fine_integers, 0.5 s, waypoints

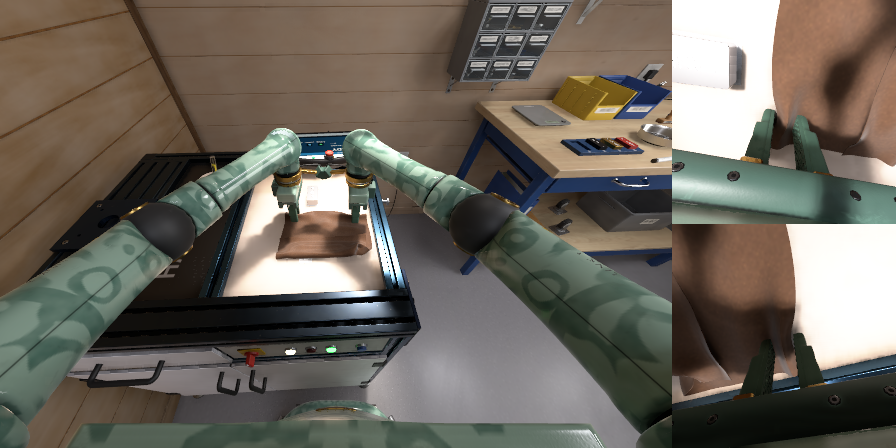R 589 -55 913, -3 1 -100, 100 -3 -3, 22. L 593 120 913, -4 0 -100, -100 2 4, 22. Base. Head 0 49. Camera 139 0 1387, 66 0 -75, 0 -100 0
58926,-5526,91274,-22353,-21709,268,2206,59300,11993,91278,21786,-22312,-417,2183,0,0,0,4,8501

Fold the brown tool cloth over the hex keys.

58653,-5529,91115,-22361,-21695,357,1207,58998,11993,91221,21772,-22312,-418,1282,19,-7,-4,20,8507
